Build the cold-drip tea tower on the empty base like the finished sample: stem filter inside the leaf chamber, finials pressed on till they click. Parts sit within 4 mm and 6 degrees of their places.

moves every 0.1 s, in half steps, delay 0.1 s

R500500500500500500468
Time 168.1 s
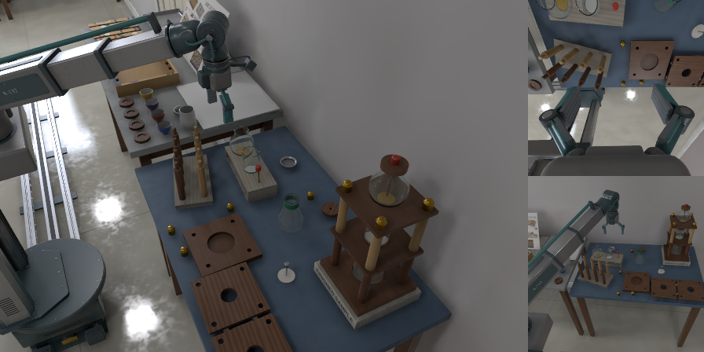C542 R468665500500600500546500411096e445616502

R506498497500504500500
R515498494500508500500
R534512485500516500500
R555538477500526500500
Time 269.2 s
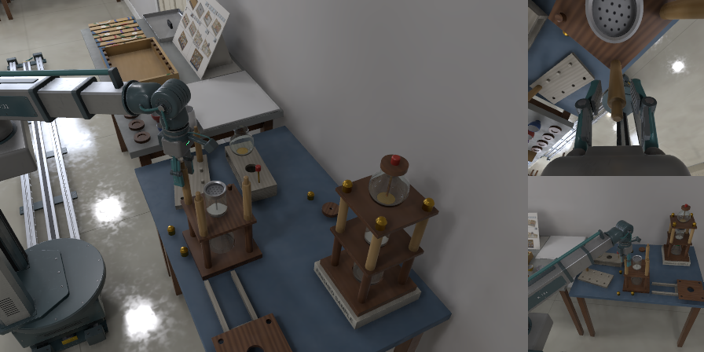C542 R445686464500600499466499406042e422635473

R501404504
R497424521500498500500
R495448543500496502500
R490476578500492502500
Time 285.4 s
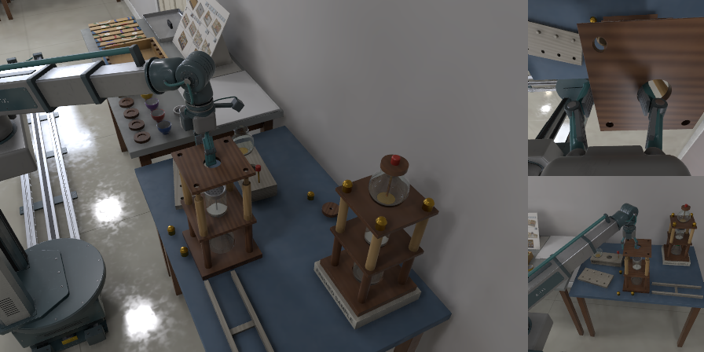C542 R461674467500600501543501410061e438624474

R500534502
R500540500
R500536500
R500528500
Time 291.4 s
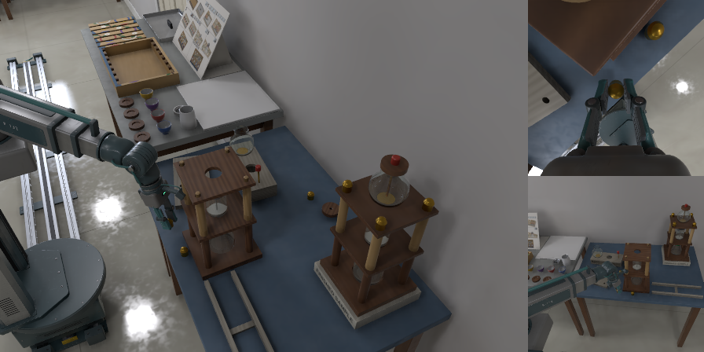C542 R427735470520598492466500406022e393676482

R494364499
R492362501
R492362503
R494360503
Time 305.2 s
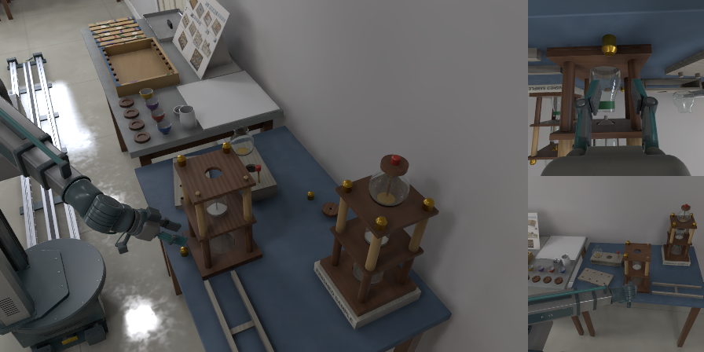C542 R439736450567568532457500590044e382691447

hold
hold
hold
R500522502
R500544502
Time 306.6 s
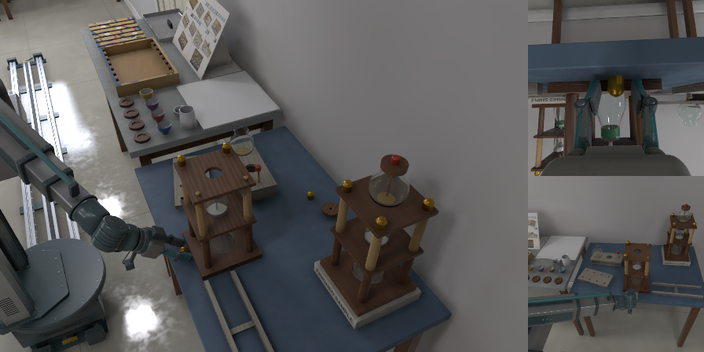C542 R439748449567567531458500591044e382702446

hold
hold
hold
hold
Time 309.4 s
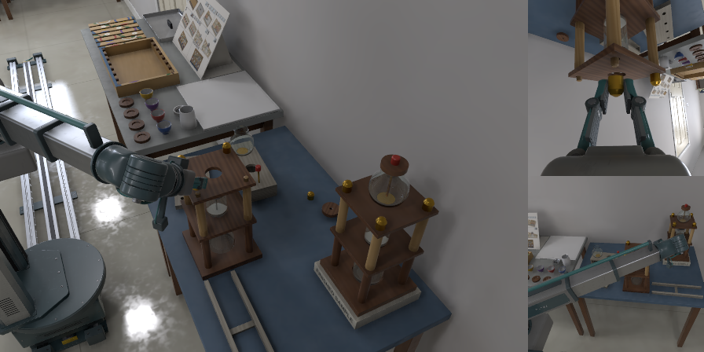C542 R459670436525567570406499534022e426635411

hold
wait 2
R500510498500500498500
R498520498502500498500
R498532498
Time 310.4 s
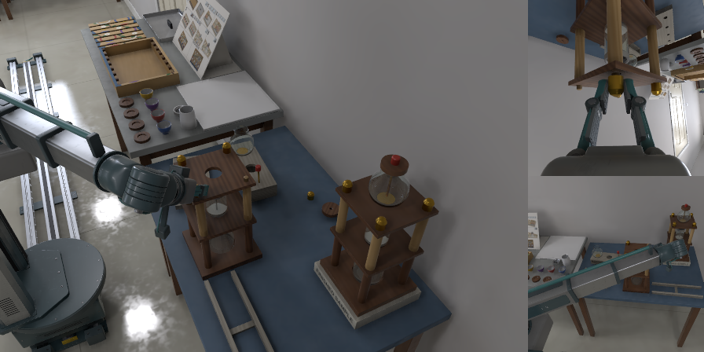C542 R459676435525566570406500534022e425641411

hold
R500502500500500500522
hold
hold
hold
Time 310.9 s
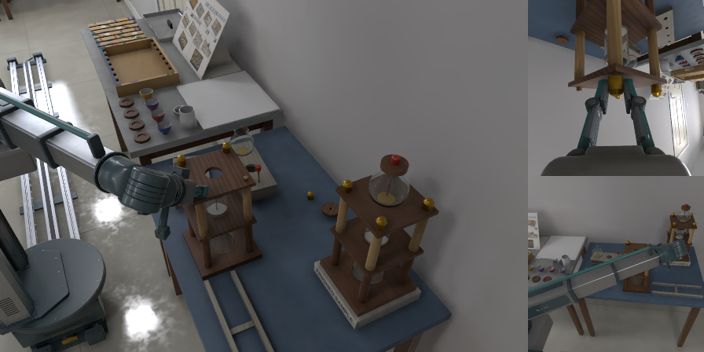C542 R459676435525567570406500534024e425641411

hold
hold
R500482500
R500452500
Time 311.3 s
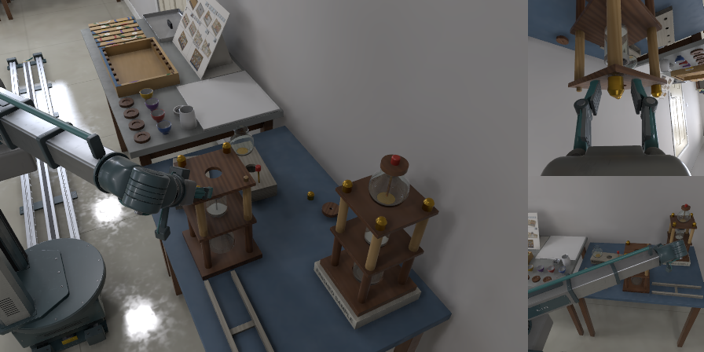C542 R459676435525567570406500534044e425641411

R509432507498498500500
R523432521494494501500
R549452539488486504500
R572474560481478505500
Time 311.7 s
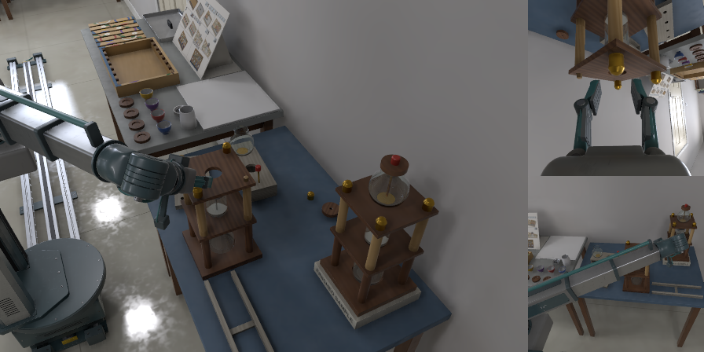C542 R461666437524568569405500532044e429630414

R589496575477472506500
R598512584473470506500
R600522586472468504500
R600530586472468504500
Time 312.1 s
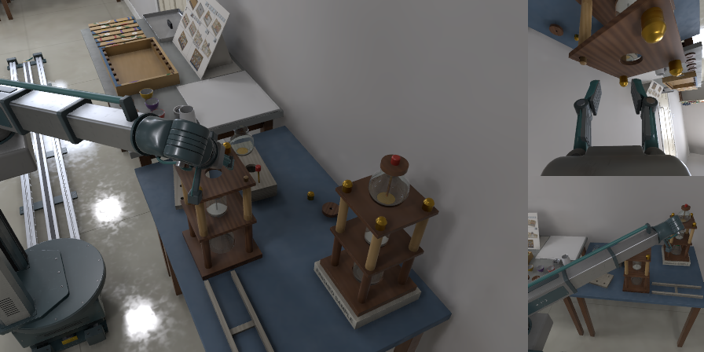C542 R475665449511578562401500517044e451626429

R600536584474468502500
R598542582474468500500
R595550580475466498500
R591556581475466498500
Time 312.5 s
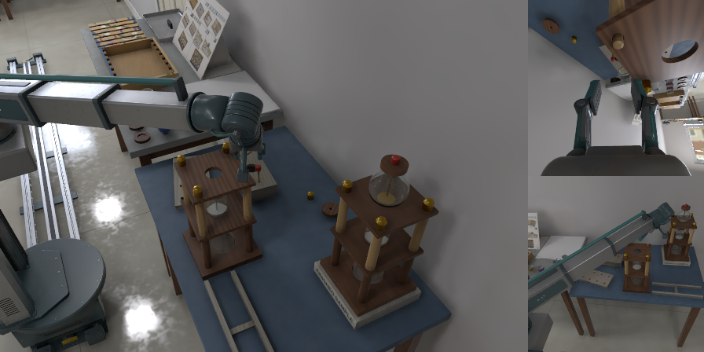C542 R492671464499587550400500497044e473627447

R589566577477464497500
R582576574479462497500
R575588569481462495500
R567598565483460495500
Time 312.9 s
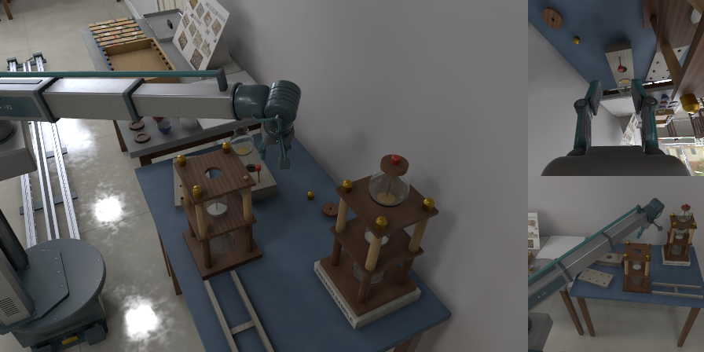C542 R507683477491592537403500476044e490635465

R562602561483460493500
R557606558482458491500
R555606556480458489500
R553606557480458489500
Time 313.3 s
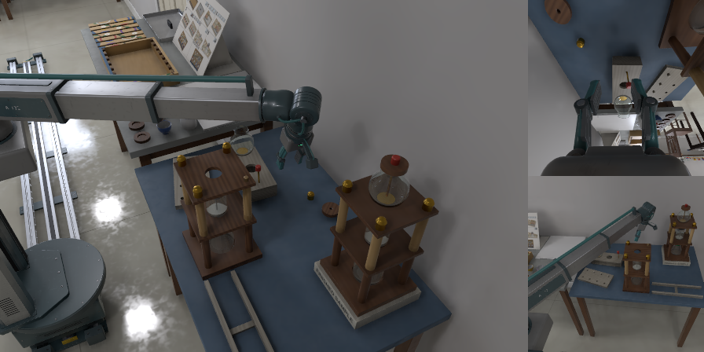C542 R518700487487596525412500453044e501649480

R553604557482460487500
R553604555481460485500
R553604555481460483500
R553606555483460482500
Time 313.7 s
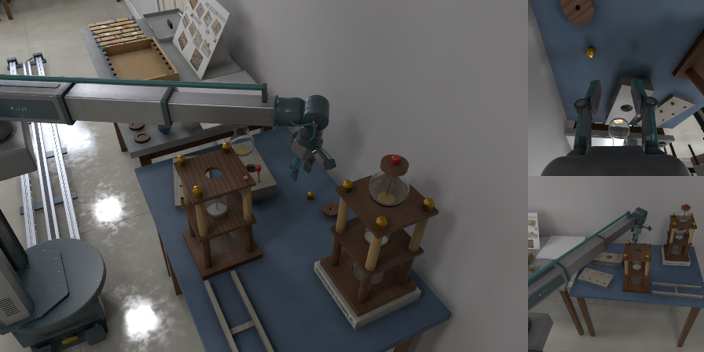C542 R527718497491599511426500433044e508664495

R548602549485464484500
R539594541488472486500
R526570526492482489500
R514540514495490493500
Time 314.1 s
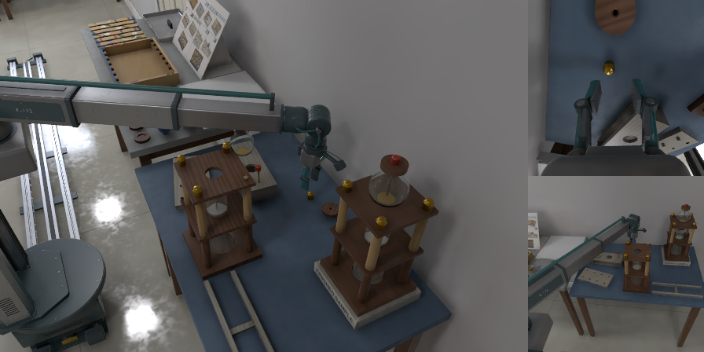C542 R534735505498600501440500420044e511678506

hold
hold
hold
R498522500
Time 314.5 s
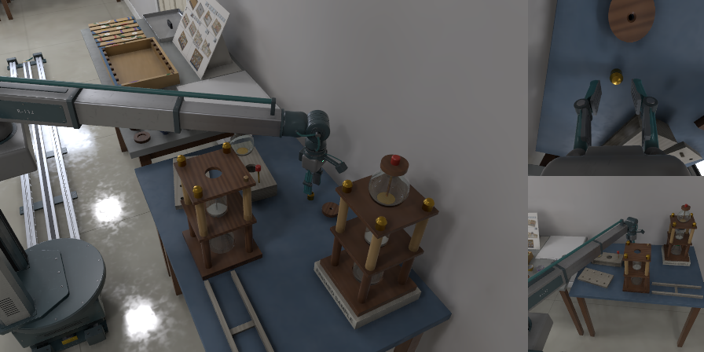C542 R536739506500600500443500418044e510680507

R496544501502500502500
R496556501
R498552500
R498536500
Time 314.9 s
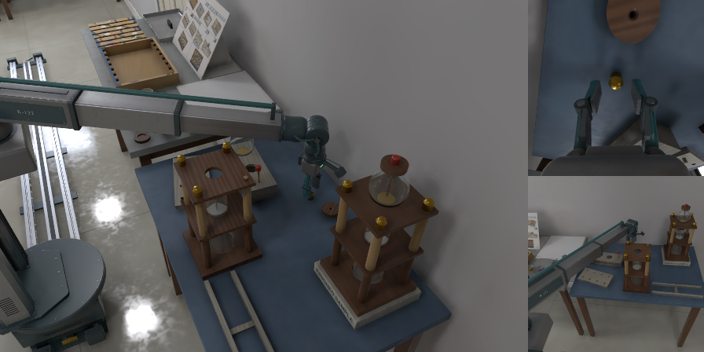C542 R535745506500600500443500418044e510687507

hold
hold
hold
R500500500500500500469
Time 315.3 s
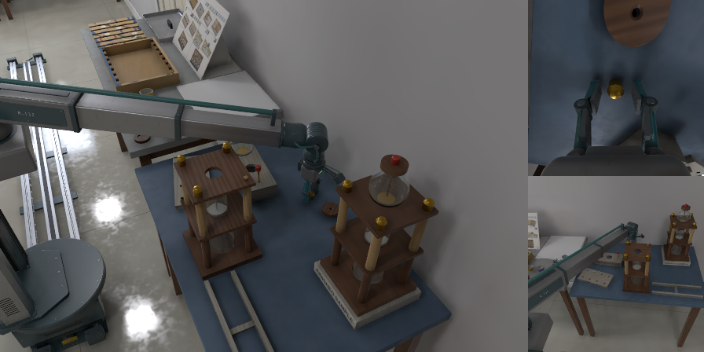C542 R535749506500600501443500418044e510689507

hold
hold
hold
hold
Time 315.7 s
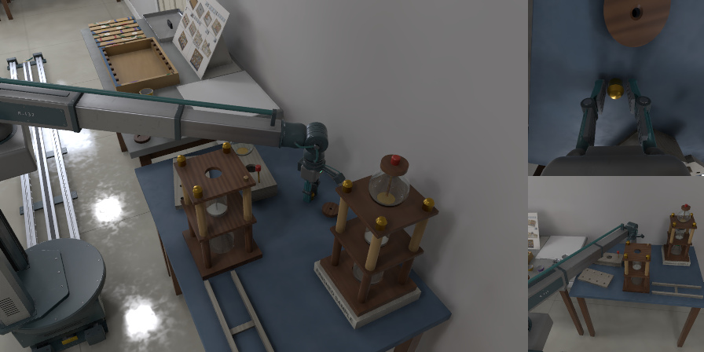C542 R535749506500600501443500418023e510689507

hold
hold
hold
R500494500
R500472498
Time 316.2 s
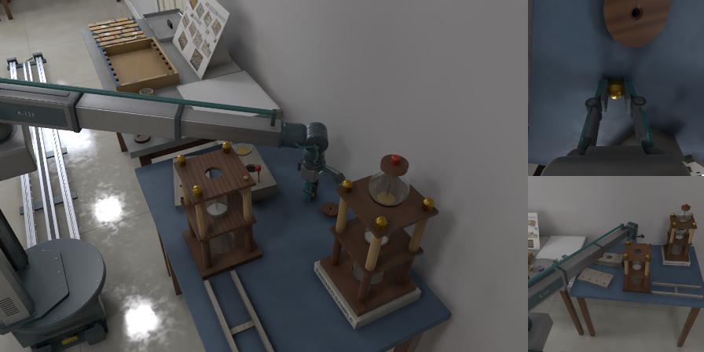C542 R535749506500600501443500418022e510689507

R495444493
R483414480
R470398466
R458392450
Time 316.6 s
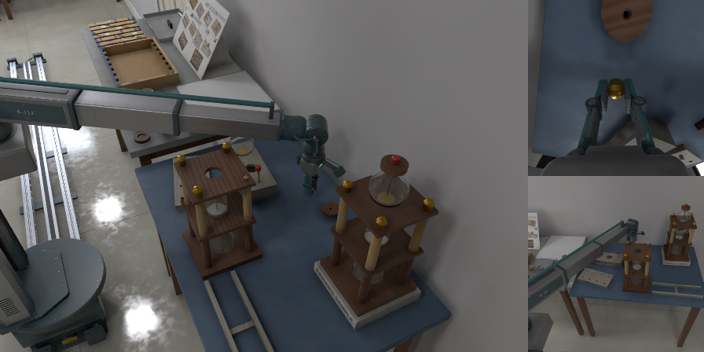C542 R533737503500600501443500418022e508678505

R450392439
R445396432
R443398430
R445398430
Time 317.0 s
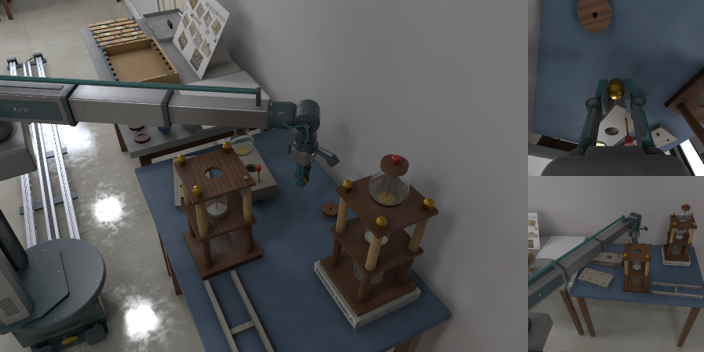C542 R524718492500600501443501418022e499662495

R447396429
R447394431
R447394433
R447396433
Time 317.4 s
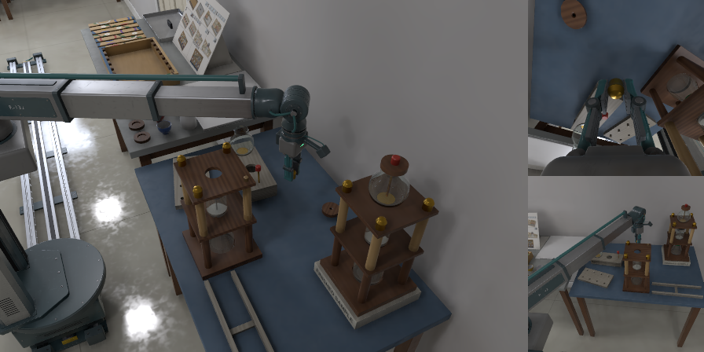C542 R515701481500600501443501418022e490646484

R445396432
R443400430
R438404429
R432410426
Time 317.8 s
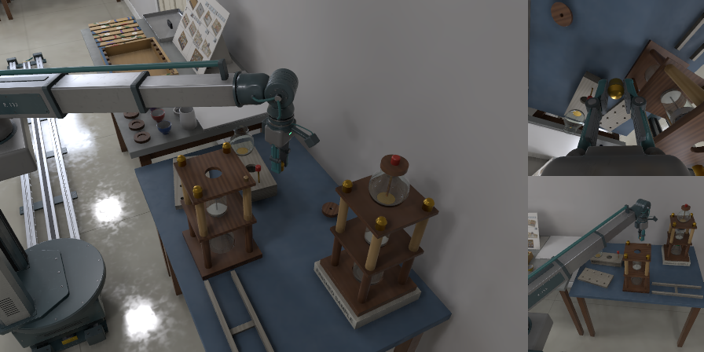C542 R505683469500600501443501418022e481631474

R427418422
R423432421
R423446423
R436472439
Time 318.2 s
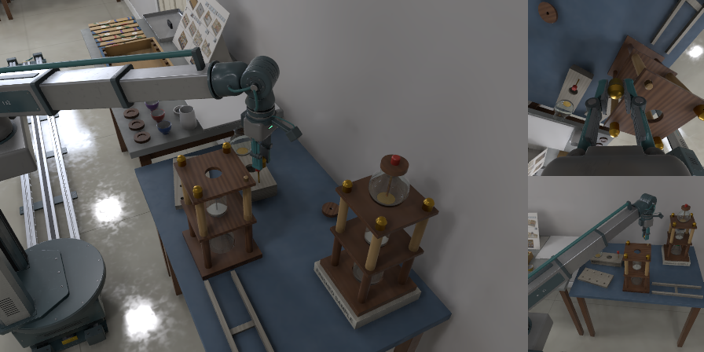C542 R493671456500600501443501418022e470620462

R453492455
R474504476
hold
R497502496
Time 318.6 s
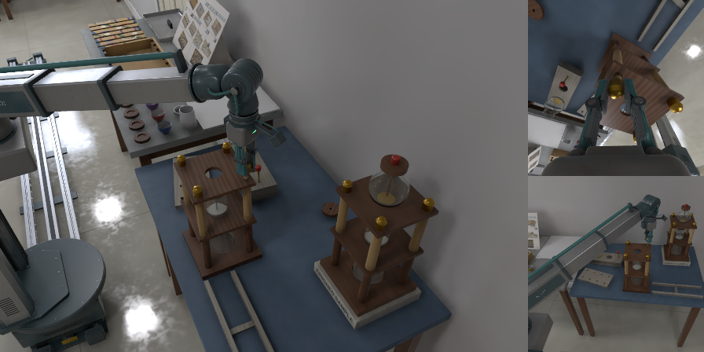C542 R487670450500600501443500418022e464619457

R500500500498500500500
hold
hold
hold
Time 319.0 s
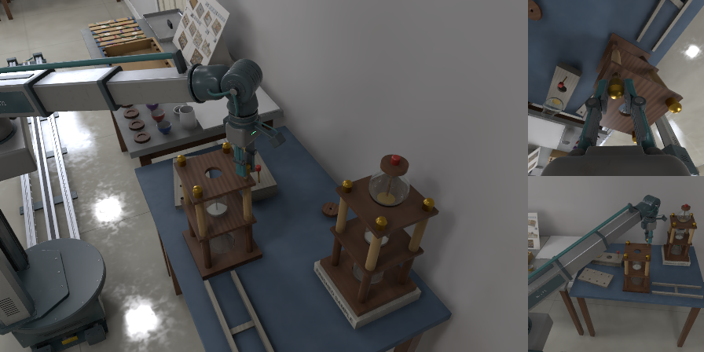C542 R487670450500600500443500418022e464619458

R500510500
R500520498
R500532498
R500534498
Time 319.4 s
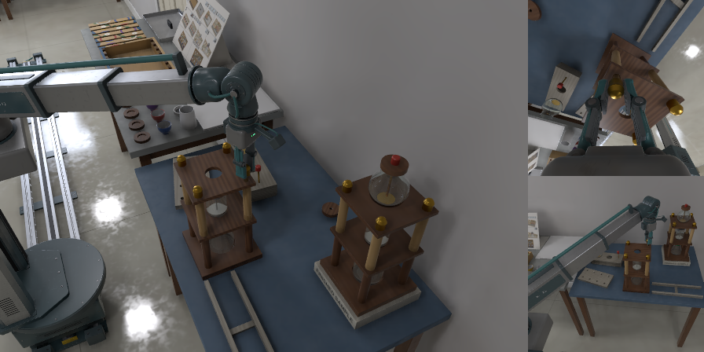C542 R487672449500600500443500418022e464621458

R500526500
hold
hold
hold
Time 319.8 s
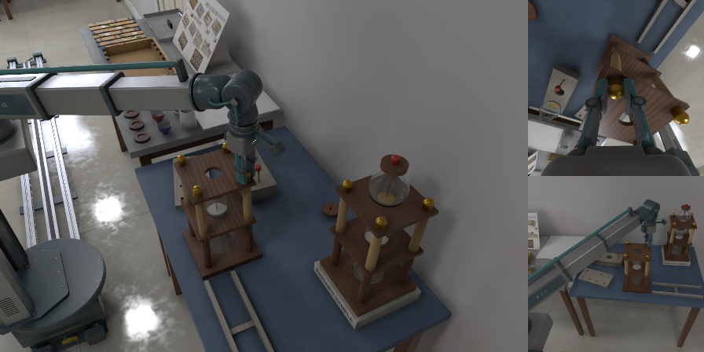C542 R487676449500600500443500418022e464625458

R500500500500500500512
hold
hold
hold
hold
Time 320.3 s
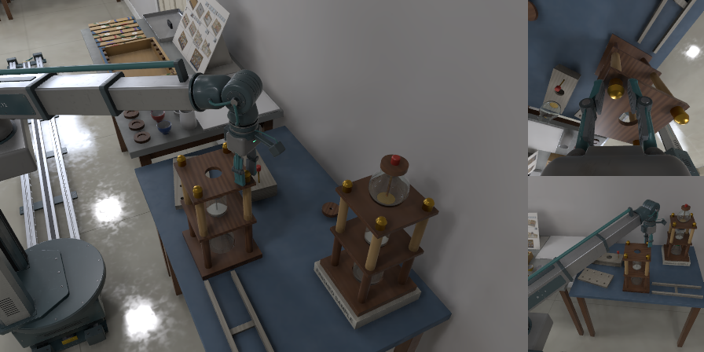C542 R487676449500600500443500418034e464625458

hold
R500496500
R500480500
R500464500
R502454500
R502458500
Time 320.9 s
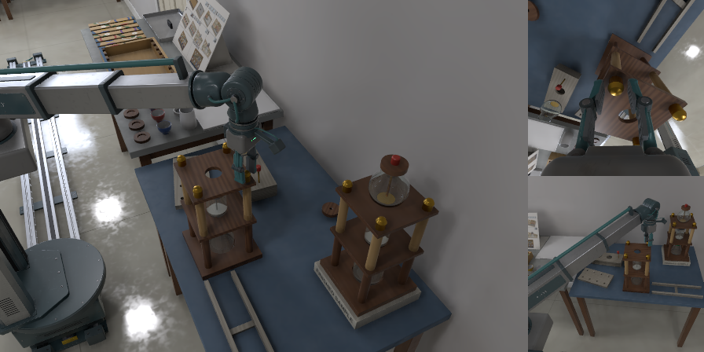C542 R487673449500600500443500418034e464620458

R502472500
hold
R500496500
hold
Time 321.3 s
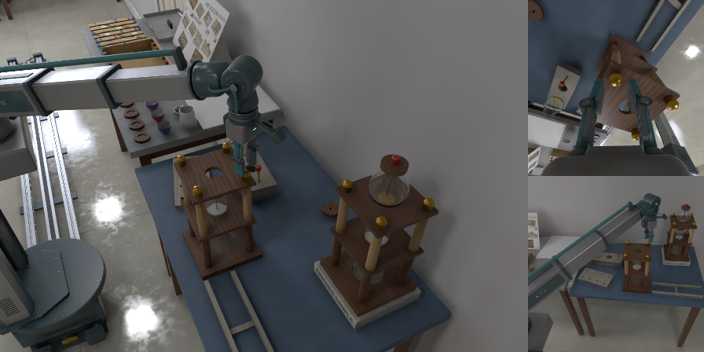C542 R487668449500600500443500418034e464617457

hold
R500500500500500500466
hold
hold
hold
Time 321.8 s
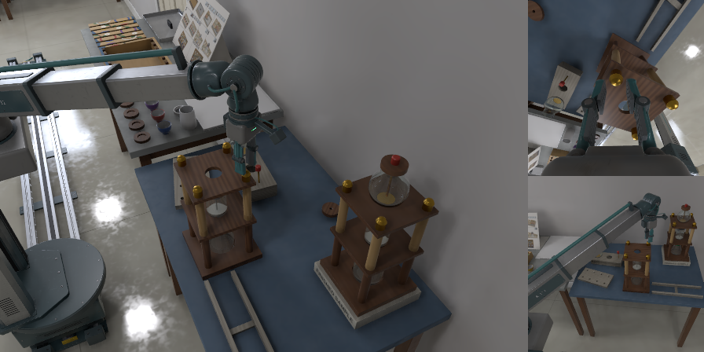C542 R487668449500600500443500418019e464617457

hold
hold
R500504500
R500510500502500498500
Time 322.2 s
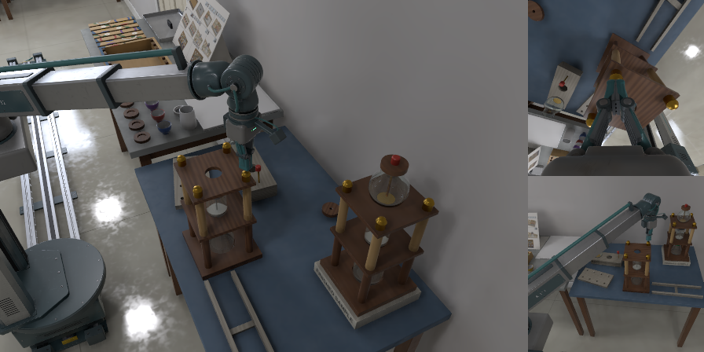C542 R487668449500600500443500418000e464617457

R500516500
R500520500
R500522500500500500500
R500526500
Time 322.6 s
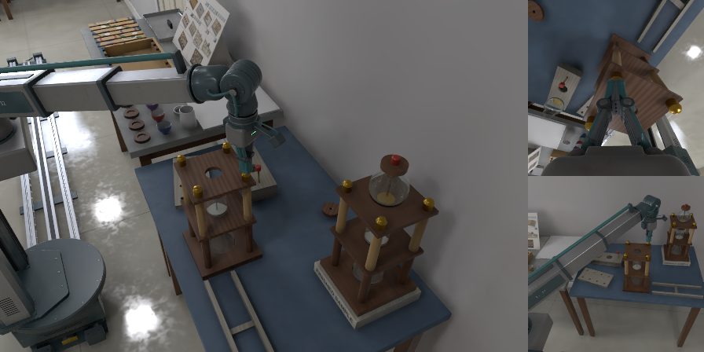C542 R487670449501600501443501418000e464619457

R500530500
R502532500
R502524498
R502512498
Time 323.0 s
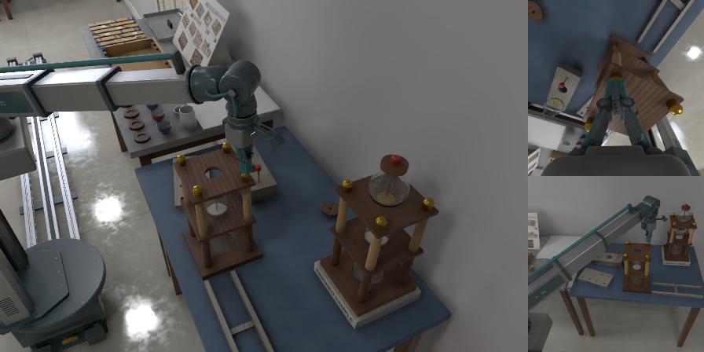C542 R487671449501600500443501418000e464620457

R497498496
R491484495
R470474486
R441470473
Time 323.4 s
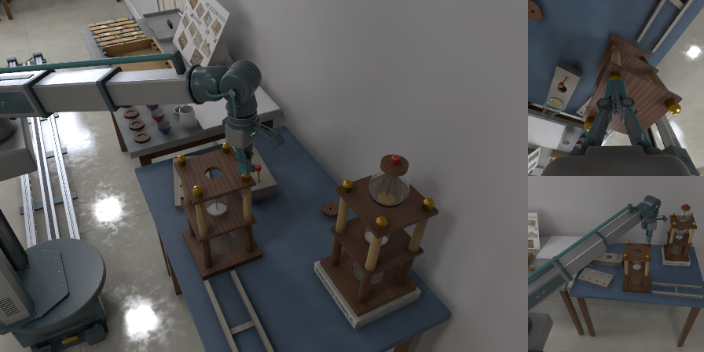C542 R485669448500600500443501418000e462618456

R419478462
R408490455
R404500454
R404506454
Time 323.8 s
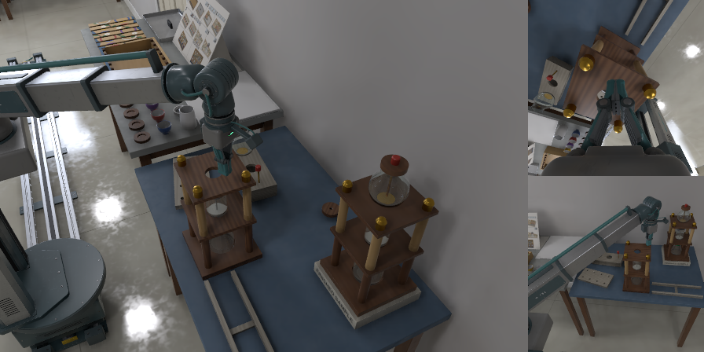C542 R471666442501600501443501418000e448616451

R417514460
R441520473
R467522485
R487524492
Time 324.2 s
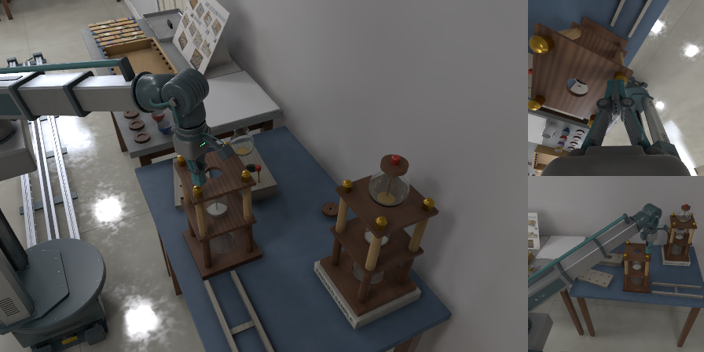C542 R459669436501600501443501418000e437619447

R495524497
R500526500
R502530500
R502532500
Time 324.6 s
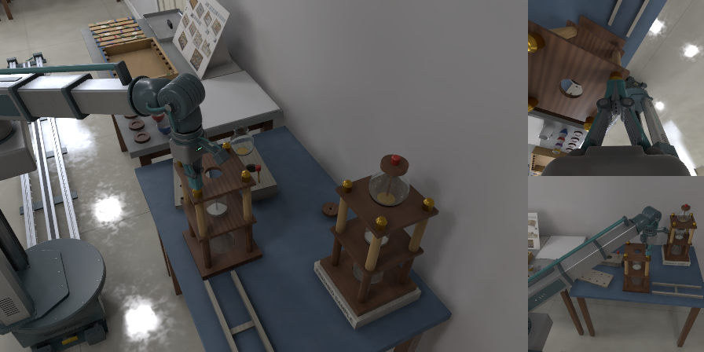C542 R459671436501600500443501418000e437620446

R502524500
R502512500
R501498504
R498484510
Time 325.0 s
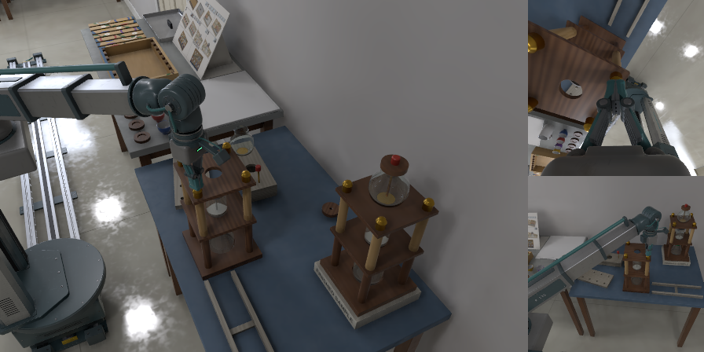C542 R459671436501600500443501418000e437620446

R486474530
R473470559
R462478581
R456490594
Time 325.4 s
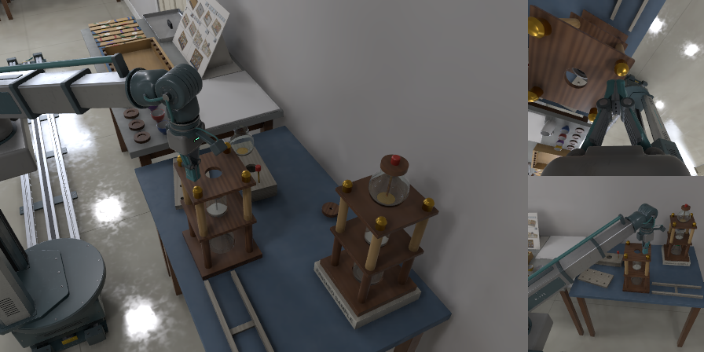C542 R455667444500600500443501418000e433617453

R454500598
R454506598
R460514585
R473520559
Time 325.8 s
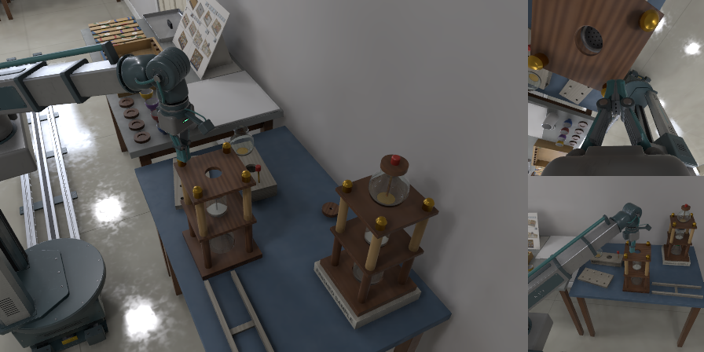C542 R448667460501600500443500418000e425618468

R485524533
R494524513
R499524506
R500524502
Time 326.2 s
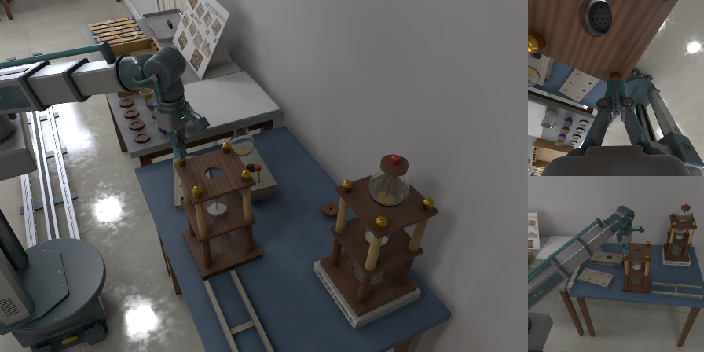C542 R445671464501600500443500418000e423621472

R500528500
R502530500
R502522500
R502510500
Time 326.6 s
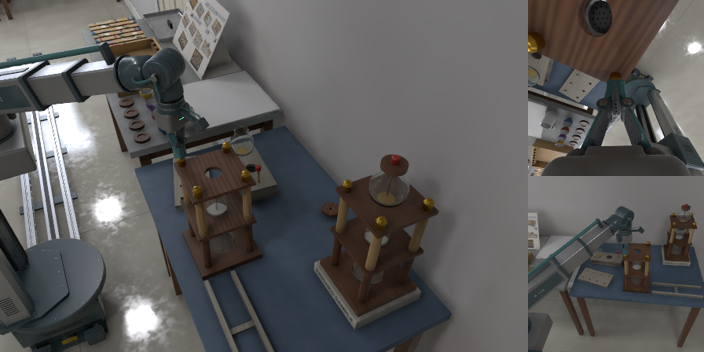C542 R445671464501600500443501418000e423622472

R504498501
R511484504
R528474514
R557470526
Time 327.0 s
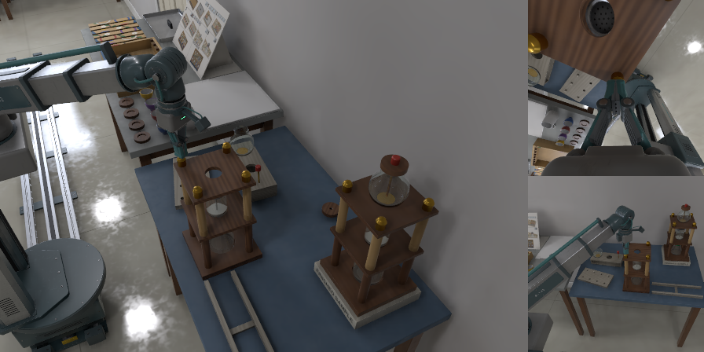C542 R447669465500600500443501418000e424620473

R580478536
R594490542
R596500544
R596506544
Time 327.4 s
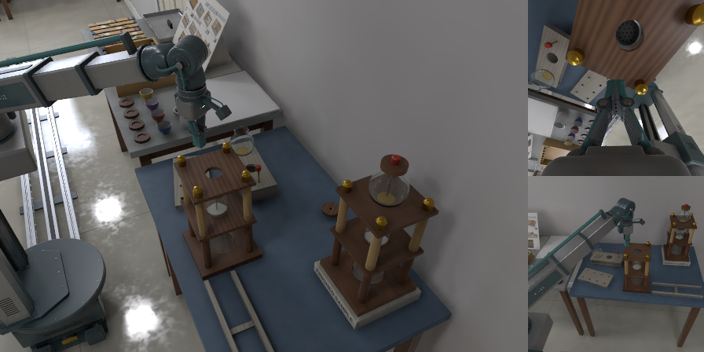C542 R461666471500600500443500418000e438617478

R583512538
R559518527
R533522515
R513524506
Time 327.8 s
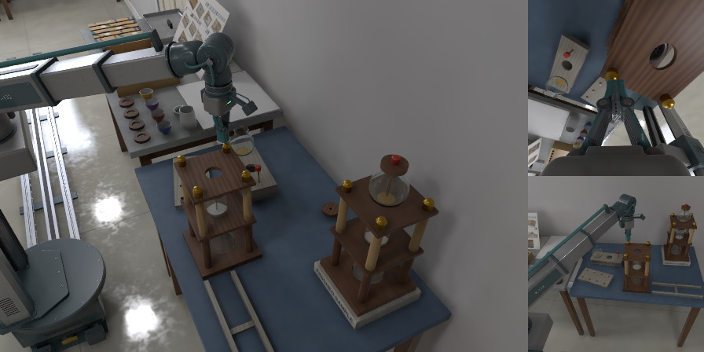C542 R473669477500600500443500418000e449619482

R504524501
R500526502
R500528500
R502530500
